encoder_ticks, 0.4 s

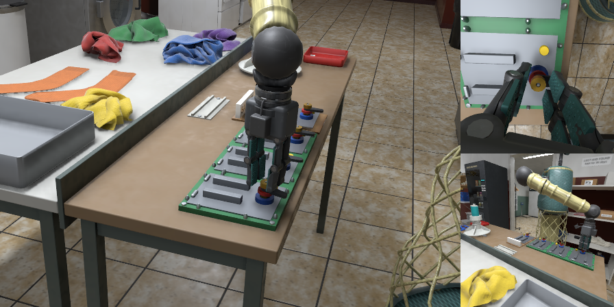R joints 87 19 68 92 -93 -67 -146, 725 58 67, 0 0 -100, -64 77 0, 29. Torso joints 775. Camera 1073 864 515, -29 -86 -42, -95 30 5
3040,2263,2823,3095,985,1282,392,29,775

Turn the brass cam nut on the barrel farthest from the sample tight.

3041,2263,2822,3094,987,1283,384,0,775
